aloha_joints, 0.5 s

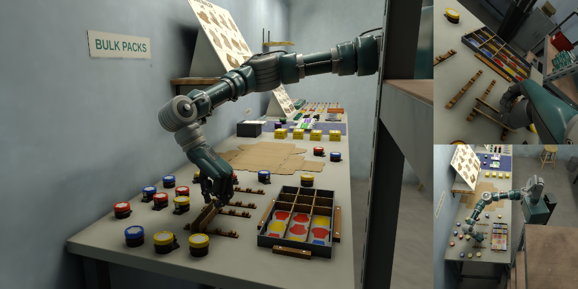R joints 83 11 -102 64 -64 87 64, 521 27 58, 14 -5 -99, -96 24 -15, 12, tips 15 34 124, 24 60 125, 6 60 125, -10 40 66, -22 39 60. Torso joints 694. Base. Camera 427 739 367, 11 -97 -23, -99 -11 -3
[1.453, 0.191, -1.785, 1.114, -1.119, 1.525, 1.118, 0.12, 0.015, 0.034, 0.124, 0.024, 0.060, 0.125, 0.006, 0.060, 0.125, -0.010, 0.040, 0.066, -0.022, 0.039, 0.060, 0.694, 0.000, 0.000, 0.000]

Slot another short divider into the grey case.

[1.445, 0.192, -1.786, 1.112, -1.128, 1.502, 1.124, 0.12, 0.015, 0.033, 0.124, 0.024, 0.060, 0.125, 0.006, 0.060, 0.125, -0.010, 0.040, 0.066, -0.021, 0.039, 0.060, 0.694, 0.000, 0.000, 0.000]
